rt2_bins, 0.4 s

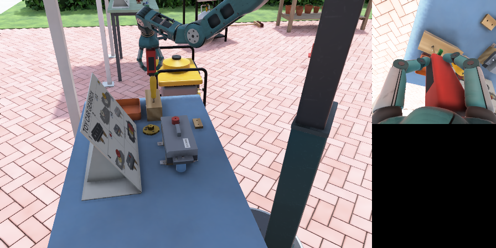R 622 -102 207, -8 3 -100, -57 82 7, 35, tips 0 -17 150, 26 15 152, -26 15 152. Base. Camera -162 962 727, 41 -74 -54, -87 -50 1

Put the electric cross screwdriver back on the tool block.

0 129 128 116 128 130 128 220 128 128 128 128 128 128 128 128 128 128 128 128
